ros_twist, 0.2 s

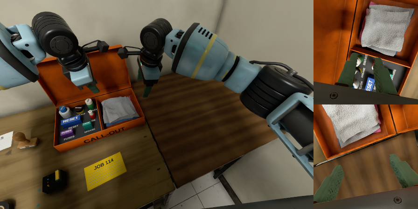R 613 5 945, 16 25 -96, 96 18 20, 80. L 590 174 976, 30 -3 -95, -92 -28 -28, 28. Base. Head -6 49. Camera 193 -8 1306, 66 -7 -75, -10 -100 0

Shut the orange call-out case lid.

right_twist: {linear: {x: -0.039, y: -0.147, z: 0.024}, angular: {x: -0.04, y: 0.18, z: -0.39}}
right_gripper: {position: 0.080}
left_twist: {linear: {x: 0.019, y: 0.023, z: 0.134}, angular: {x: 0.10, y: -0.09, z: 0.03}}
left_gripper: {position: 0.028}
cmd_vel: {linear: {x: 0.000, y: 0.000}, angular: {z: 0.00}}
head: {pan: 0.00, tilt: 0.00}
